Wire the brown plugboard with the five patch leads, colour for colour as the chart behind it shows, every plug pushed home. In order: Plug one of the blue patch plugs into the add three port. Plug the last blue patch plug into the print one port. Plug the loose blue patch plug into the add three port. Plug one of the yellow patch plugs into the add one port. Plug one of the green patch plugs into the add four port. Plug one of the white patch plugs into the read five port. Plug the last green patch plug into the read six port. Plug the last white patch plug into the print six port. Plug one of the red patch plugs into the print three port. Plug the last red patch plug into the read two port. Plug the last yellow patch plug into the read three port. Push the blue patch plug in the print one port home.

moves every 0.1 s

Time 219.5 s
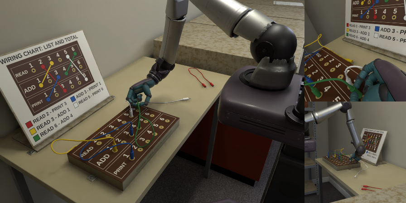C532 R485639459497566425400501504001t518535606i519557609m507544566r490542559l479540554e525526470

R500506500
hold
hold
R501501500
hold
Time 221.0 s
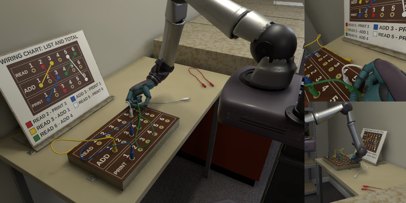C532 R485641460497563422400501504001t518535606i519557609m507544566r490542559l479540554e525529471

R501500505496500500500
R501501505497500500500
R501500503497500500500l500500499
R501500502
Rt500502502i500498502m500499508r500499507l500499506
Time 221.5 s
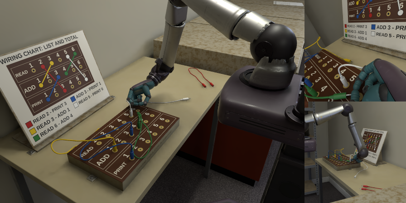C532 R485641462497559419400501504000t518539605i520552606m507544566r490542559l479540553e525532473

R500499500
Rt499503501i500497500
Rt499505500i500496499
Rt500505499
Rt500505499
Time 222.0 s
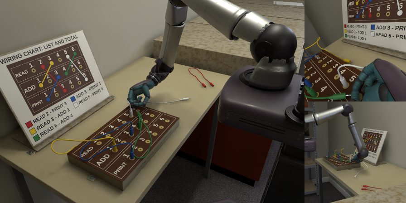C532 R484641462497559419400501504000t517540608i519551609m507543574r490541566l479539559e525532473

Rt501506499i501496498
hold
Rt501504497i501496497m500500499
Rt501505496i501494496m500500497r500500497l500500497
hold
Rm500500497r500500497
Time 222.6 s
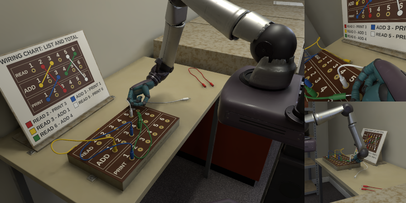C532 R484641462497559419400501504000t517541608i519551609m507543572r490541563l479539557e525532473

Ri501495497m500500497r500500497l501501498
Rm500500497l501501498
Rm500500497r499501498l500501498
Rr499501498l500500498
Rm500501498l500500499
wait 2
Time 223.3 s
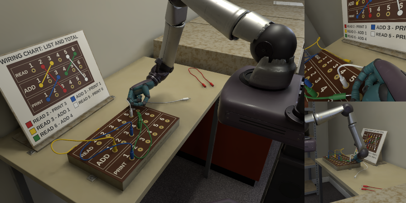C532 R484641462497559419400501504000t517541607i519551609m507544566r490541559l479540554e525532473

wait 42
R501497500
R501493500501500500500t501500498i500500498m500499502r500500502l500500502
R501488499505499500500t500493500i499507499m500500506r500498503
R501484498509498500500t500490500i498511499m499500506r501497504l501498504
R500481497515497500500t500491501m500500502r500498503
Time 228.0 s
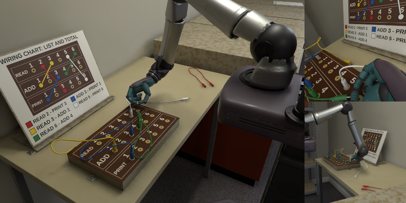C532 R485638462498563422400501504000t517536607i519558607m506544571r490539562l478540556e526527471

R500479497519496500500t500495500m500500502r500500502l501499503
R500478496522495500500m500500502r500501501
R501478496522495500500t500500499r500501501
R501478495522495501500r500501501l500500501
R501479495522495501500m500500501r500501501
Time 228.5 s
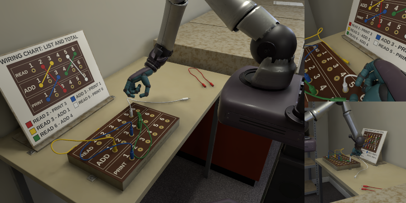C532 R485630462502583445400501497007t517531607i518563608m506544574r490540565l479539559e526510458

R502479494523495502500
R502479494523495502500
R503479493522495502500
R503480492522495502500
R504482489522495503500
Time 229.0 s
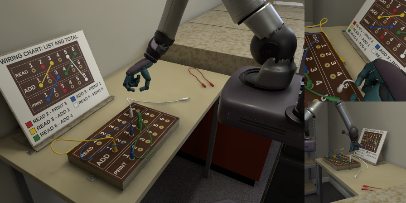C532 R485622460503596473400500491007t517531606i518563608m506544574r490540566l479539560e532494443

R505485486522495503500
R506492484522495503500
R506500483522495503500
R506509485522495504500
R506515488522495504500
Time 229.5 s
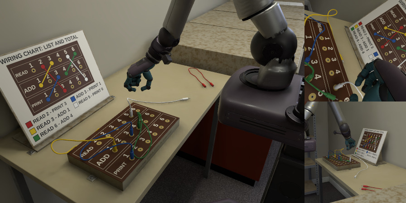C532 R487619455498600509401500483007t517531606i518563608m506544574r490540566l479539560e537487432

R505518492523495504500
R504519493523495505500
R504519495523495506500
R504519496523495506500
R503519498523495506500
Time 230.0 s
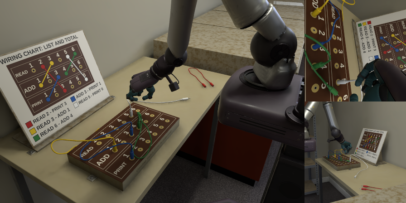C532 R488627453490591541403500475007t517531606i518563608m506544574r490540566l479539560e522496414

R502518498522495506500
R502516499518496506500
R502513500513497504500
R502509500508498503500
R502506500
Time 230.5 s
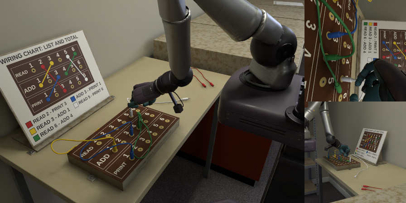C532 R488633453481578560405500470007t517531606i518563608m506544574r490540566l479539560e510511400

hold
hold
hold
R502506503498497499500
R502512505498495499500
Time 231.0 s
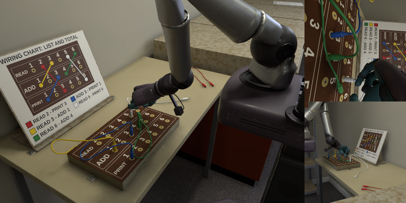C532 R488634453480576561405500469007t517531606i518563608m506544574r490540566l479539560e509513399

R501518505498495499500
R500520502
R500519499e489523500
R500517499e490521498
R500513500e493516498
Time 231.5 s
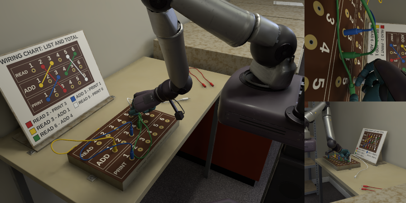C532 R488643453478578559407500464007t517531606i518563608m506544574r490540566l479539560e504522402

R500509500
hold
R501501500
hold
hold
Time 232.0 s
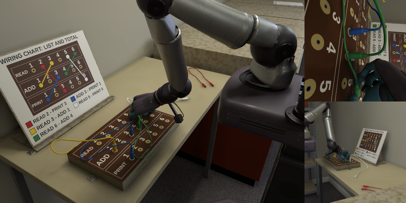C532 R487645453478578559407500464007t517531606i518563608m506544574r490540566l479539560e503525402

hold
Rt500505500i500495500
hold
Ri500495500
Rt500499500i500499500
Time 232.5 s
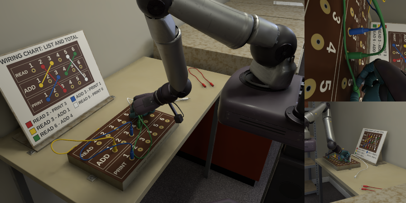C532 R487645454478578559407500464001t517535607i518559608m506544574r490540566l479539560e503525402

Rt501501498i501496498m500500499r500500499l500500499
Rt501506496i501493496m500500497r500500497l500500497
Rt501510494i502490494l501500497
Rm500500497r500500497l501501497
Rt501511495i502489494m500500497r500500497l501501497
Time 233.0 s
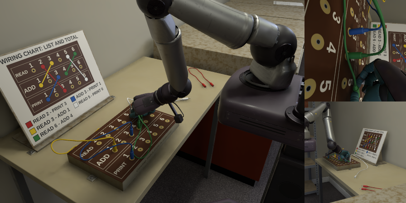C532 R487645454478578559407500464001t518535605i518558607m507544571r490540563l479539557e503525402

Rm500500497
Rm500500497r500500497l500500498
Rm500500497l500500498
Rm500500497r500501497l500500498
hold
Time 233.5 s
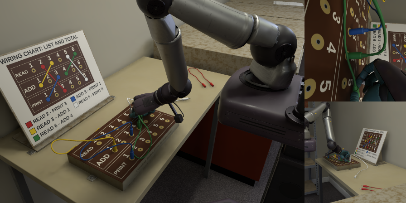C532 R487645454478578559407500464001t518535606i518558608m507544566r491541558l479540553e503525402

Rm500500497r499501498l500501499
hold
hold
Rm500501499r500502499l500501499
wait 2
R502498501
R502496501
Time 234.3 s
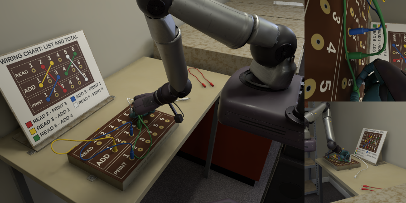C532 R487645454478578559407500464001t518535606i518558608m507545563r490543556l478541551e503525402

R502493501
R503490501
R503487501
R504485502
R503484502497503499500
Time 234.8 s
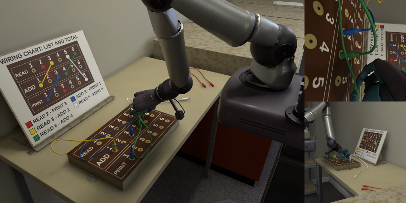C532 R488641454478578559407500464001t518535606i518558608m507545563r490543556l478541551e505520403

R503483503493507498500
R502482503489512497500
R502482504486515497500
R502482504485516497500
R502482505484517497500
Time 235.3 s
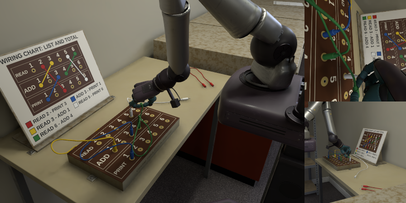C532 R489635455489586550402500478001t518535606i518558608m507545563r490543556l478541551e513506408

R502482505483517498500
R502482505483517499500
R503483506483517500500
R503483507483517500500
R502483508483517501500
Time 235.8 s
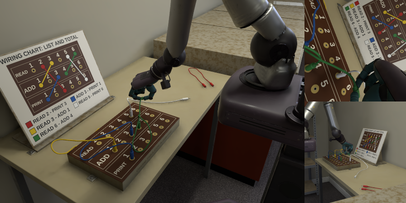C532 R490627456501597526400500506001t518535606i518558608m507545563r490543556l478541551e525493420

R502483508484517502500
R502484509484517503500
R501486511484517504500
R500490514484517505500
R499494515484517506500
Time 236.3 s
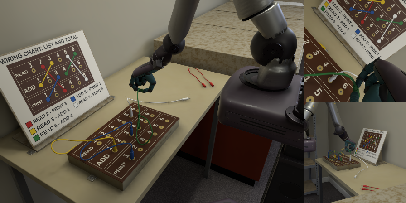C532 R490621459500600502405500532001t518535606i518558608m507545563r490543556l478541551e538487433

R499501515484517506500
R498506514485517507500
R499511512485516508500
R500514509486517509500
R501515507486517510500
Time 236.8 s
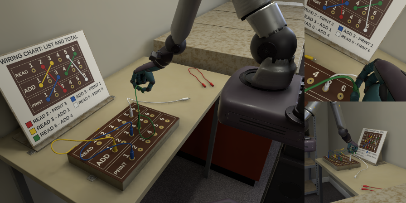C532 R489624464487597480416500555001t518535606i518558608m507545563r490543556l478541551e541490448

R502516505487517511500e490520524
R503516504488517511500
R503517503488517511500
R503516502489517512500
R503516502489517513500
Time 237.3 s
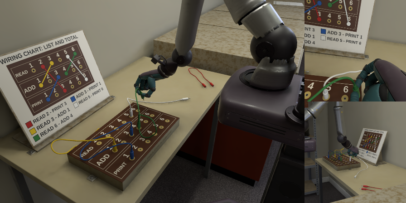C532 R488631466465588469433500575001t518535606i518558608m507545563r490543556l478541551e537500458

R504514501490517514500
R504512500491517513500
R504509500493514511500
R503506499495510508500
R502503500497506505500
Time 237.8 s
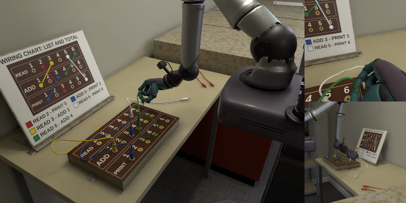C532 R488636466443576469452500588001t518535606i518558608m507545563r490543556l478541551e534512468

hold
hold
Rt501510495
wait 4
R499501498500499501500
R497502496500499503500
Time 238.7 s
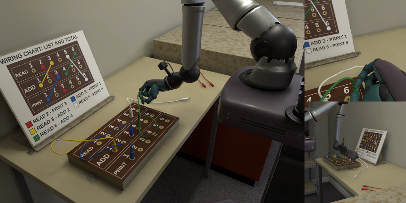C532 R488636466441574469454500589001t518535606i518558608m507545563r490543556l478541551e534513469

R494504495500500504500
R492505494500500504500
R491505493
R492504493
R493502495
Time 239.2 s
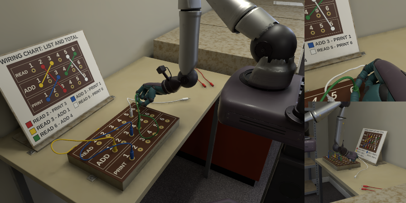C532 R484638463438572469453498588001t518535606i518558608m507545563r490543556l478541551e531518470

R495501496
R498502498
R500503499
R501504500
R501504500
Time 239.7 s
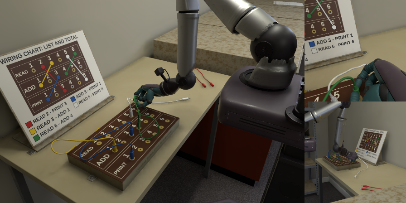C532 R483639463438572469454498589001t518535606i518558608m507545563r490543556l478541551e530519470

hold
R501501499
hold
Rt500506498i502492495
Rt500503499i501494496
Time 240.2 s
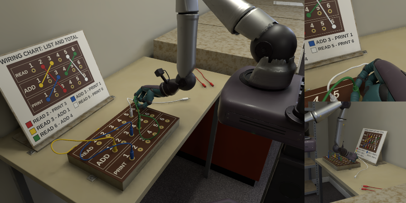C532 R483640462438572469454498589001t518535606i519558608m507545563r490543556l478541551e530520470

hold
hold
R501501500i501495497
R501502500
R501505499
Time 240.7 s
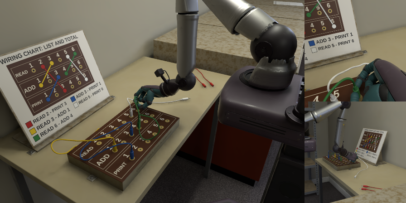C532 R483640462438572469453498589002t517534606i519557607m507545563r490543556l478541551e530520471

R502506499t500505499i501494497
R502506499t501506498i502493496
Rt501508497i502492495
Rt501509497i502491495
Rt501509496i501490494
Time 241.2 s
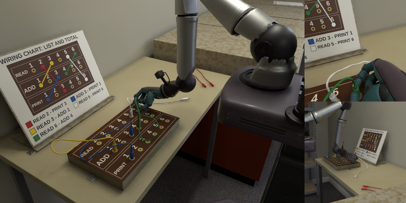C532 R483642462438572469453498588001t518535606i520557607m507545563r490543556l478541551e529522471

Rt501509496i501489494
Rt501511495i501487492
R501501500t501513494i502485491
R501500501
Rt502514493i501485490
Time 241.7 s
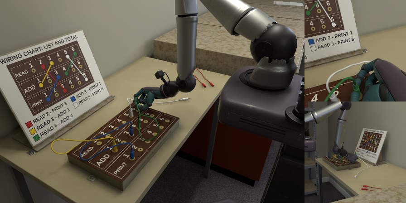C532 R483642462438572469453498588000t518536605i520557607m507545563r490543556l478541551e529522471

hold
hold
hold
R502502500
R502503500
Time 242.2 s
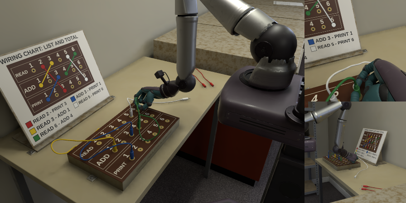C532 R483642462437571469453498588000t517536605i519557607m507545563r490543556l478541551e529522471

R503504500
R503504500
R503505500
R502505500
R503506499
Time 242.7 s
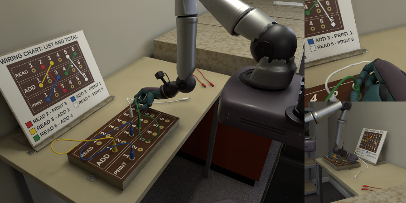C532 R483643463437571469453498588000t519536605i519557607m507545563r490543556l478541551e529523472

R503506499
R503506499
R503507499
R503507499
R503508499t500513495
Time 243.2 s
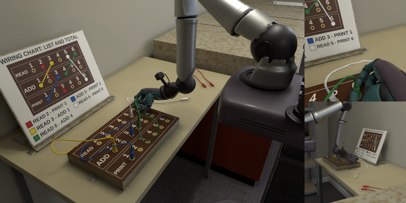C532 R483644463437571469453497588000t519536605i519557607m507545563r490543556l478541551e528524472

hold
hold
R503501499
R503498500
R502497500
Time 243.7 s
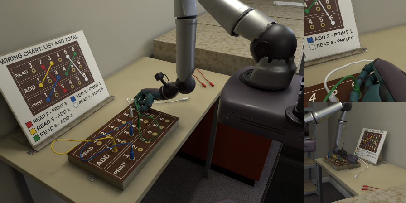C532 R483644463438572469453498588000t519536605i519557607m507545563r490543556l478541551e528524472

hold
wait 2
R502500500t500507497i502491495
R502501500t501500500i500499500
Rt500498500i499502500
Rt500496502i499504500
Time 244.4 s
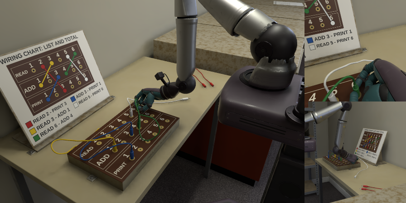C532 R483644463438572469454498589003t519534606i518559608m507545563r490543556l478541551e529524472

R504498502t500497500
R507493503t500497500
R513488506t500499499i500502500m500499505r500498503l501498502
R517484508500500500500t499500500m500498507r500498506l500498505
R521479511502501496500t499500500m500499508r500500505l500498505
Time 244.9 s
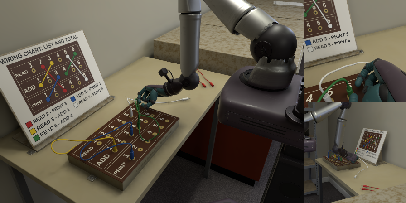C532 R488640465438572469454498589006t518532606i518563608m507543568r490541560l478539555e532521473

R523474512504502492500m500500506r500500503l500500502
R524471512507503486500m500501504r500500502l501500502
R524472513508503482500r500500502
R525476515509503480500r500500502
R526480518510504479500m500500501r500500502l500500502
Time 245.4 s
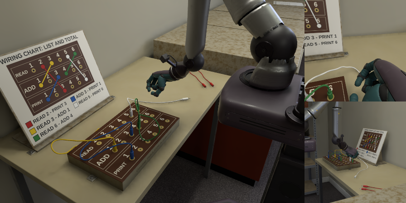C532 R499629471455587480457499590007t518531606i518563608m507544573r490541564l479539557e538501460

R528485520510504479500
R528487521510504478500r500500502l500500502
R529490521509504478500r500499501
R529491521509504478500r500499501
R529493522509504478500
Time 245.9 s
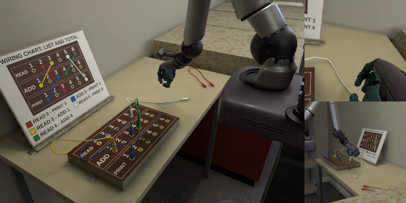C532 R512625481485599495462499593007t518531606i518563608m507544574r490540566l479539560e538489442

R528494522509504478500
R528497523508504478500
R528500523508504477500
R528505523508504477500
R527509522509504477500
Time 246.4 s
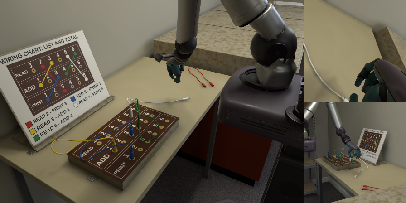C532 R526625491518598505468501595007t518531606i518563608m507544574r490540566l479539560e525494425

R526515521508504477500
R524521520508504477500
R521527518508503477500
R517531516508503477500
R514533513507503477500
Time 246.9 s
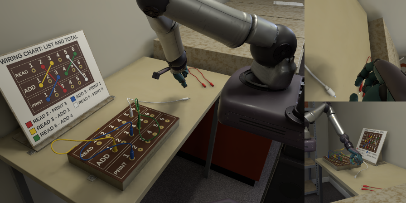C532 R536635499551585513474500597007t518531606i518563608m507544574r490540566l479539560e502525407

R511535510507504478500
R509532507505503482500e492595464
R507527505504502487500e500570477
R505519504502501493500
R504513503
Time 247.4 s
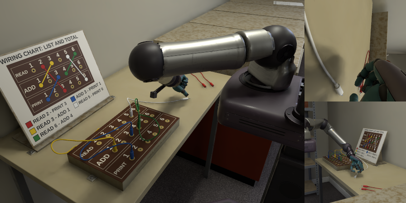C532 R540647502569571516478500597007t518531606i518563608m507544574r490540566l479539560e497562393

R502506502500500499500
hold
hold
hold
R500504497500504500500
R499509494500507500500
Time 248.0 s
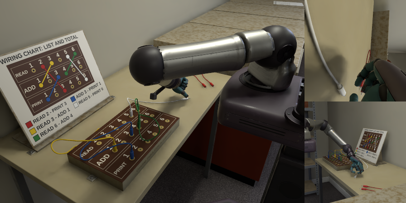C532 R540648502569571514480500598007t518531606i518563608m507544574r490540566l479539560e498565393

R498514494500507500500
R500516497
R501516499
R502515500
R501510500
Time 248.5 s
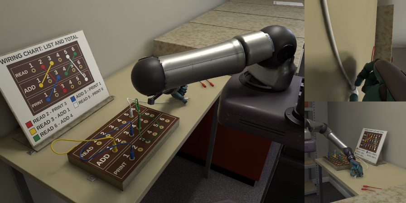C532 R540655500570570511485500599007t518531606i518563608m507544574r490540566l479539560e499572392

hold
hold
R501504500t500505500i500495500
R501505500
R501506500
Ri501495500
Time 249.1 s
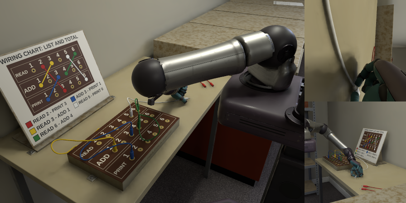C532 R540655501570571511485499599002t517536606i518561607m507544574r490540566l479539560e499573392

Rt501496500
Rt501498499i500498499
Rt501504498i501494498m500500498r500500498l500500498
Rt501510496i502490495m500500497r500500497l501500497
Ri502489496m500500497r500500497
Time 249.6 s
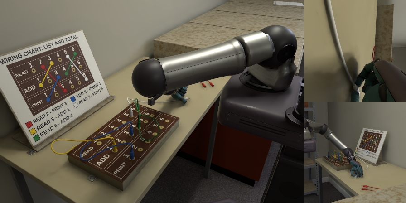C532 R540656501570571511485499599001t517536605i518560606m507544572r490540564l479539558e499573392

Rm500500497r500500497l501501497
Rm500500497r500500497
Rt501508496m500500497r500500497l500500498
R501503498m500500497r500500497l500500498
R501500498
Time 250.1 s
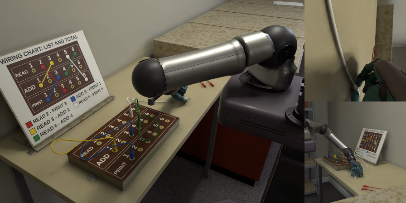C532 R540656501570571511485499599000t517537605i518560607m507544567r490540560l479540554e499573392

R501497498m500500497r500501497l500501498
R501493499
R502486499t501510495i502488494m500500497l500501498
R501479499500499501500t501507497i501492496m500501498r499501499
R501473498499498504500t501504498i501495497l500501499
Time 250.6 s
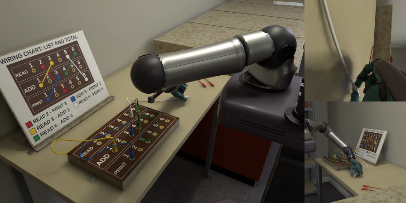C532 R539652500570571511484500599000t517536606i518559608m507544563r490541557l478541551e498569392

R502469496498496508500r499501499
R503467494497493513500r500502499
R504466491496491516500t500504498
R504467487495490518500
R504469484495490519500t500505498i501495497
